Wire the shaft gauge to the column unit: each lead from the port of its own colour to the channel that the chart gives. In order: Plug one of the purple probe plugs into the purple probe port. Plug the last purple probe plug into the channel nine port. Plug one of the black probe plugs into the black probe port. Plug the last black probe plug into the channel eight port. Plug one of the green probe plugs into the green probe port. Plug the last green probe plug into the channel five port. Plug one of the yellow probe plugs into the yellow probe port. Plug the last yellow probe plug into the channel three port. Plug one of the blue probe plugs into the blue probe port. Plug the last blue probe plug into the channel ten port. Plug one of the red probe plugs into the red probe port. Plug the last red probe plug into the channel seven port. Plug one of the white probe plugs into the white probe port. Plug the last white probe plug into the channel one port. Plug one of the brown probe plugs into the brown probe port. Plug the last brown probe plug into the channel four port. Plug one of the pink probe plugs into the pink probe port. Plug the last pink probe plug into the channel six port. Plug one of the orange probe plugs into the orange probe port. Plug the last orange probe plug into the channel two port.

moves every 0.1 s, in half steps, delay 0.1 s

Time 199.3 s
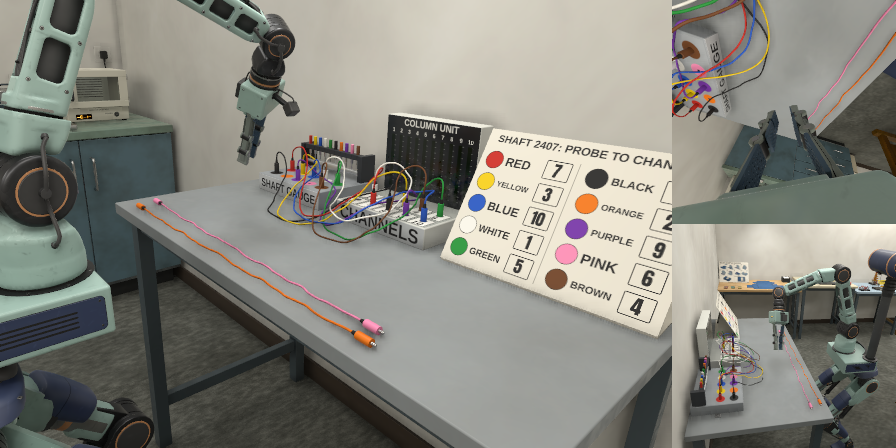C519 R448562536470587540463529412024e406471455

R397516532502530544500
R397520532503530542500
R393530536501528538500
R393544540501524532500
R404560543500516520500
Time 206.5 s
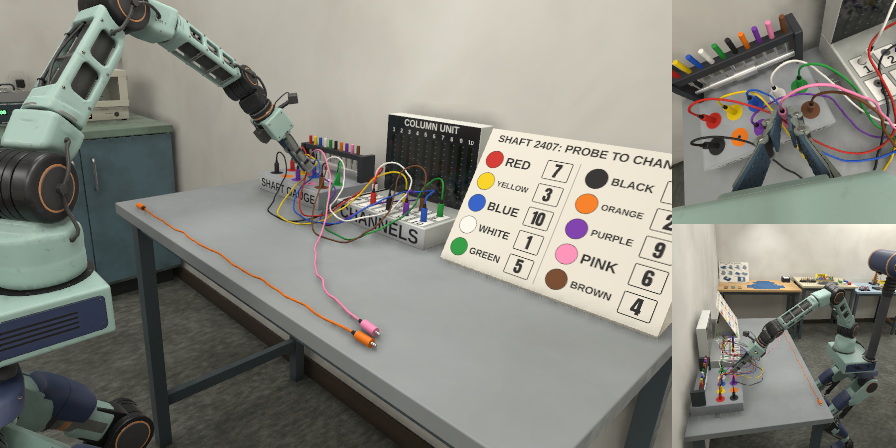C519 R481579585554577536555500417012e401491492

hold
hold
hold
hold
hold
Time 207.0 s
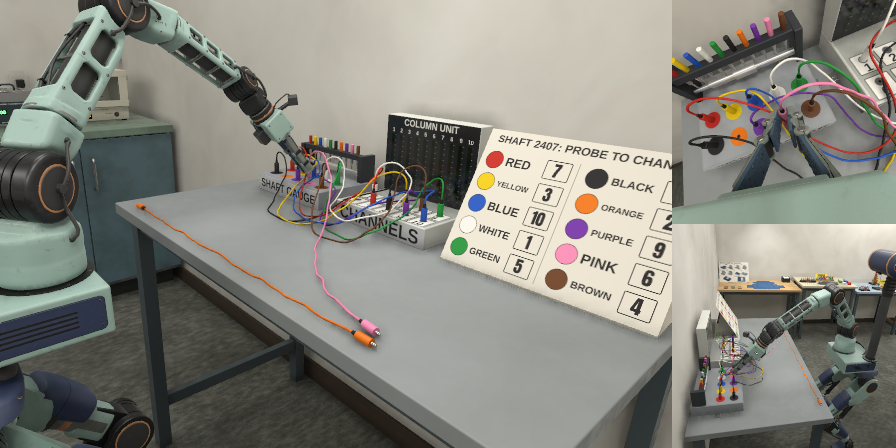C519 R481580585553577536555500417012e401491492

R500504500
R502508502
R502510502
R500512502
R500514500
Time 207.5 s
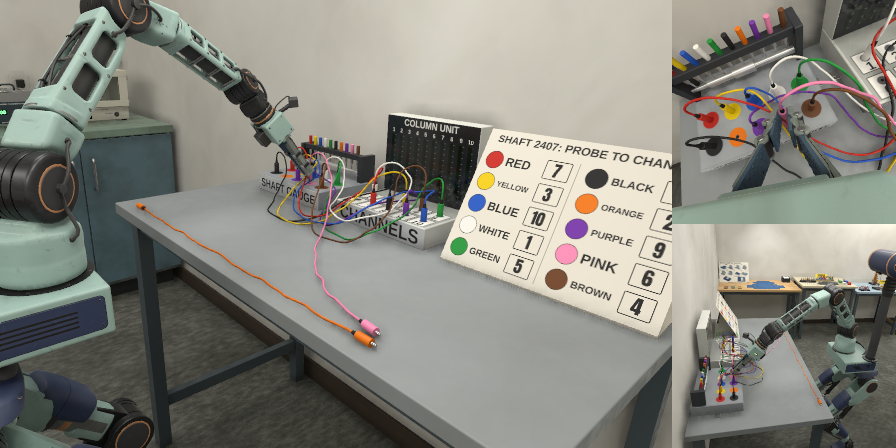C519 R481582586553577536555500417012e402492493

R500518500
R498522498498500502500
R498530498
R496536498
R496540498496500504500
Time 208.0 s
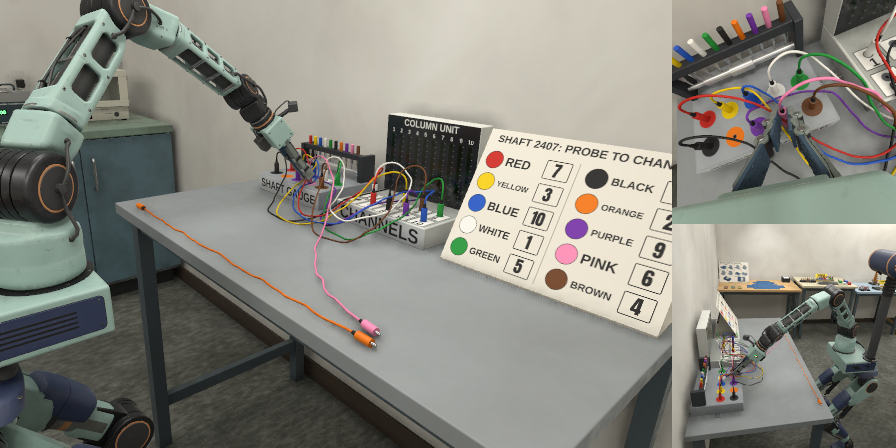C519 R481584586554576537555501417012e401493494

hold
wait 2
R498542496
R496548496493500507500
hold
R498548496
